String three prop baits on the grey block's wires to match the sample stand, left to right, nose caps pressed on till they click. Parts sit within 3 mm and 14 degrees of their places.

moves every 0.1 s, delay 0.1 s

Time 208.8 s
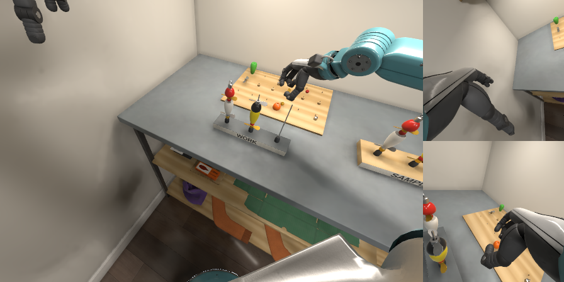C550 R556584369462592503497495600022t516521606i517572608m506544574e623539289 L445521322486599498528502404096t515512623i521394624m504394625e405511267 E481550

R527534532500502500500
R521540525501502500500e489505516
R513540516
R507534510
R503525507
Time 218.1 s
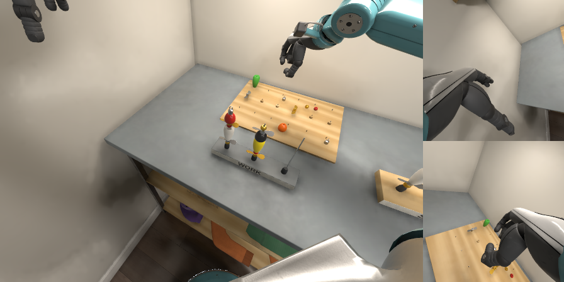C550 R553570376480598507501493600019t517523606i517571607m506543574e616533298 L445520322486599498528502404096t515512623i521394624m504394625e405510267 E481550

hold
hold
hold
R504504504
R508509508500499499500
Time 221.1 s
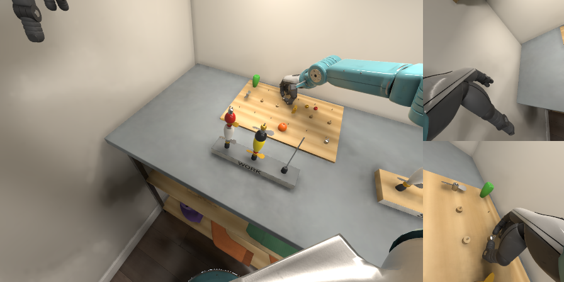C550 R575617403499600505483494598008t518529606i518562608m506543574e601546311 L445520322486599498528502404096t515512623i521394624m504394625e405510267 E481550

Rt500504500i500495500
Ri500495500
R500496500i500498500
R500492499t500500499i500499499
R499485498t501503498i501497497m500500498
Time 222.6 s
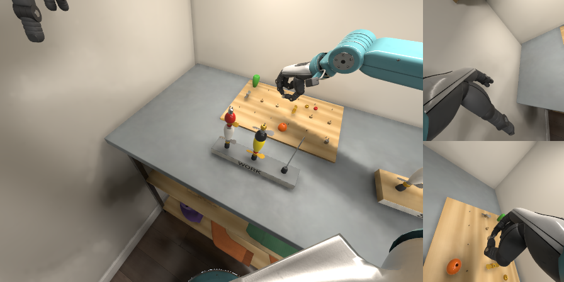C550 R560591372498600506453494588001t518534606i519556608m506544565e619538295 L445520322486599498528502404096t515512623i521394624m504394625e405510267 E481550

R476478455499484501500i501494496m500501498
R476478455499484500500
R476477455499484500500
R476477456499484500500
R476478456499484500500
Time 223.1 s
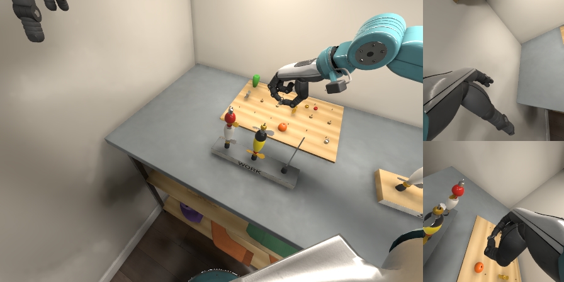C550 R548579348496600505431494572002t518534606i518556608m506545563e624537287 L445520322486599498528502404096t515512623i521394624m504394625e405510267 E481550

R476479456499485500500
R476482458499487501500
R478489467499491501500
R481497478
R487504491e496495508
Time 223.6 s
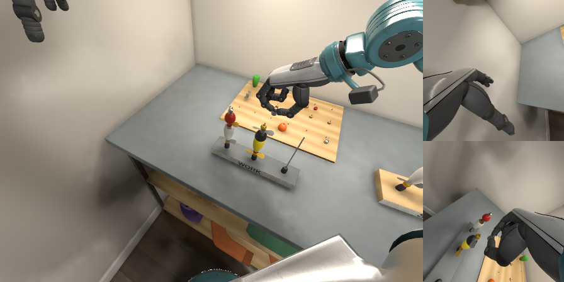C550 R536571328495600504417494556002t518534606i518556608m506545563e625536286 L445520322486599498528502404096t515512623i521394624m504394625e405510267 E481550

R493507501
R497506504
R499505503
hold
hold
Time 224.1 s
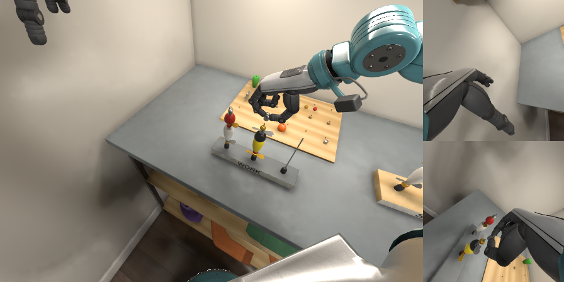C550 R533574328495600503417494555002t518534606i518556608m506545563e623535289 L445521322486599498528502404096t515512623i521394624m504394625e405511267 E481550

hold
R499501500500494500500
R498502499499489499500
R498502498499488499500
R499503498499489499500
R500504499499492500500
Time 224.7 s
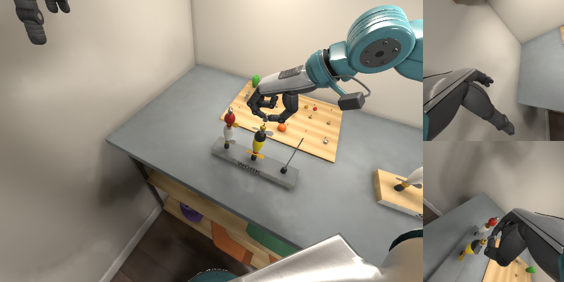C550 R532575328496600502411495545002t518534606i518556608m506545563e623536290 L445521322486599498528502404096t515512623i521394624m504394625e405511267 E481550

R500505500
R500505500500499500500
R500506500
R500506500
R500505500
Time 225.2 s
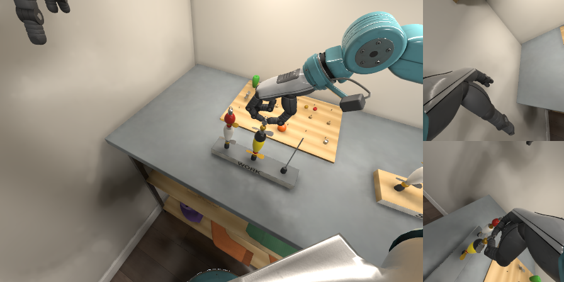C550 R532577328496600501408496538002t518534606i519556608m506545563e622536290 L445521322486599498528502404096t515512623i521394624m504394625e405511267 E481550

hold
hold
R500502500t500509495i502490494m500500501
R500503500t501515491i503485490
R500505500t502517490i504483489
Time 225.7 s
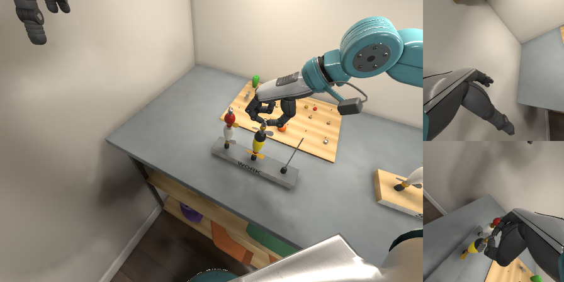C550 R532578328496600501408496538001t518534606i519556608m506545563e622536290 L445521322486599498528502404096t515512623i521394624m504394625e405511267 E481550

R500508500m500500499
R500511500
R500514500
R500515501
R500516501
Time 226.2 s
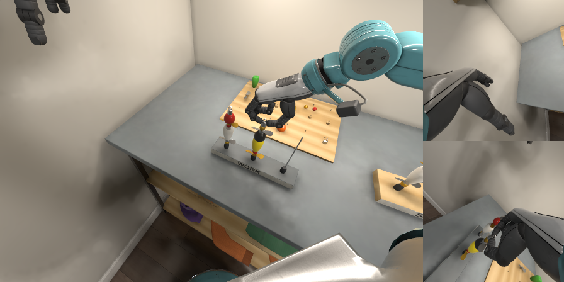C550 R532579328495600502408495538002t518534605i519557607m506545563e622537290 L445521322486599499528502404096t515512623i521394624m504394625e404511267 E481550

R500517501
hold
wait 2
R499511501
R499506501
R499502501
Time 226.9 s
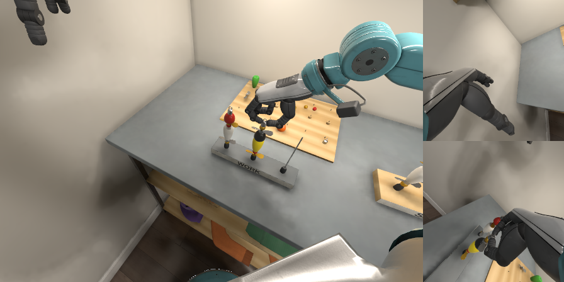C550 R532579328495600502408495538002t518534605i519557607m506545563e623537290 L445521322486599499528502404096t515512623i521394624m504394625e404511267 E481550

R499498501
R499496501
R499495501
hold
Rt502518489
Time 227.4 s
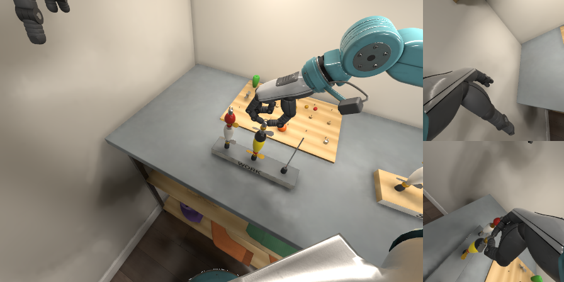C550 R532578327496600500408496538001t518534607i518556609m506545563e622536290 L445521322486599498528502404096t515512623i521394624m504394625e405511267 E481550

R500496500
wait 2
R500498500t501510494i502491494
R500500500t500500499i500499500
Rt500499500i500501500
Rt500498500i500502500
Rt500497500i500503499
R500501501t500497500i500503500
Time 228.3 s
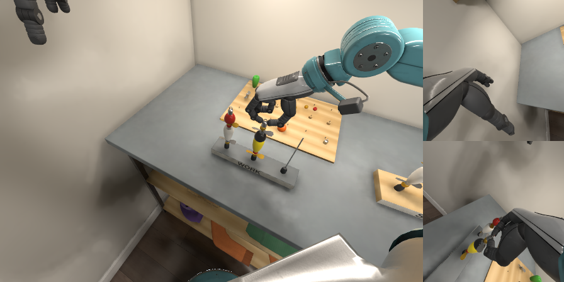C550 R532578328496600501408496538004t518532607i518557609m506545563e622536290 L445521322486599498528502404096t515512623i521394624m504394625e405511267 E481550

R502498505t500493501i499510499m500499504
R506495511t499489500i498514499m500498507
R512492519t499492500m500498507
R519492526t499496499m500500506
R529499530499504501500t499500499m500501505
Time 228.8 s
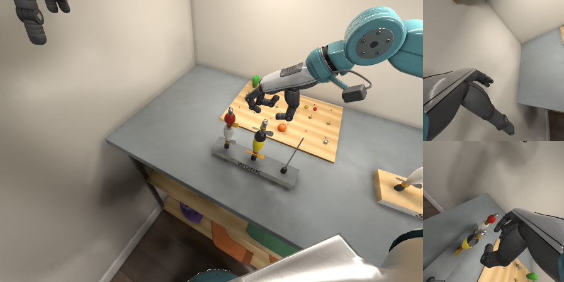C550 R536575334496600501408496538021t517521607i517572608m506542570e622536290 L445521322486599498528502404096t515512623i521394624m504394625e405511267 E481550

R536508530498509503500
R539514527497514504500
R538517523496516505500
R537518522496518505500
R537519522496518505500
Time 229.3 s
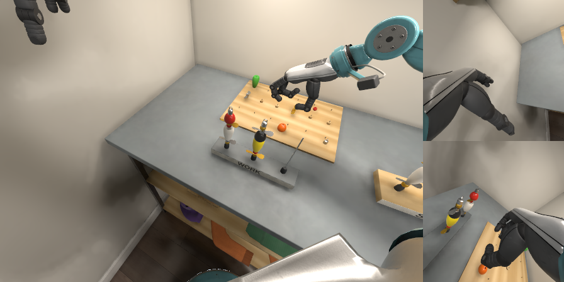C550 R554581348489599497418492557022t516521607i517573608m506543574e626538284 L445521322486599498528502404096t515512623i521394624m504394625e405511267 E481550

R537519522496518505500
R537518522497518506500
R537518522497518506500
R537518522496518505500
R537518521496518505500
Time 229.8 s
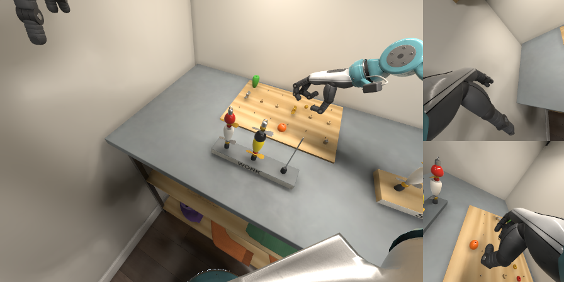C550 R573590359477597495442490581022t516521607i517573608m506543574e628539278 L445521322486599498528502404096t515512623i521394624m504394625e405511267 E481550

R537518521496518505500
R537518521496518505500
R536519522496518505500
R536520523496517505500
R534522523497515505500
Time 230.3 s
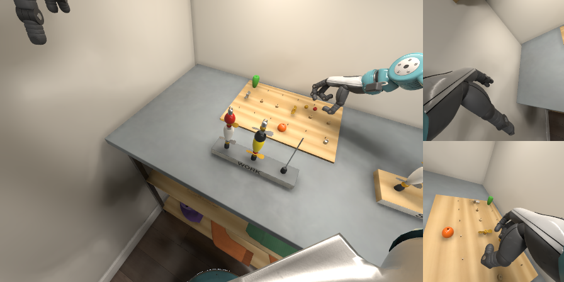C550 R592600371466594497472493596022t516521607i517573608m506543574e628540281 L445521322486599498528502404096t515512623i521394624m504394625e405511267 E481550

R526522523499510503500
R518522521500505501500e487506523
R509518515
R503511510
R500508505
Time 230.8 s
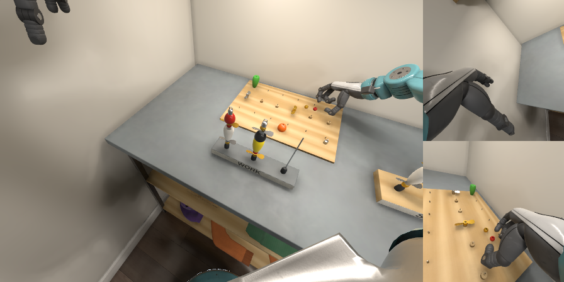C550 R602610381462592499484494599022t516521607i517573608m506543574e622543290 L445521322486599498528502404096t515512623i521394624m504394625e405511267 E481550

R499504504
hold
hold
hold
hold
R500506507t500503500i500497500
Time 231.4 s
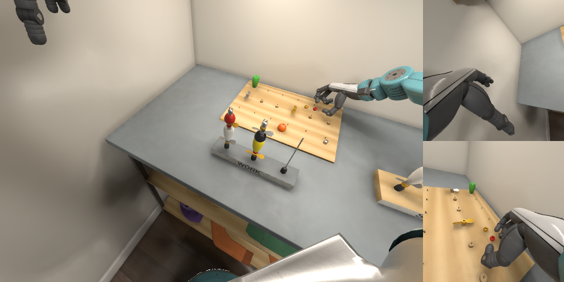C550 R602612382462593499484494599022t516521607i517573608m506543574e620545293 L445521322486599498528502404096t515512623i521394624m504394625e405511267 E481550

R499512513t501505500i501495500
R499516513i501495500
R499515509i501495500
R500511504i500495500e494513506
R500507501t500502500i500495500
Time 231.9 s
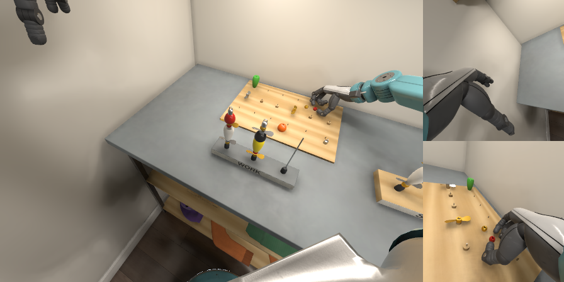C550 R601618387462592499484494599013t517526607i518566608m506543574e615549299 L445521322486599498528502404096t515512623i521394624m504394625e405511267 E481550

Rt500502500i500495500
R500502500t500503500i501495500
Rt500504500i501495500
Rt500505500i501495500
R500498500i500495500
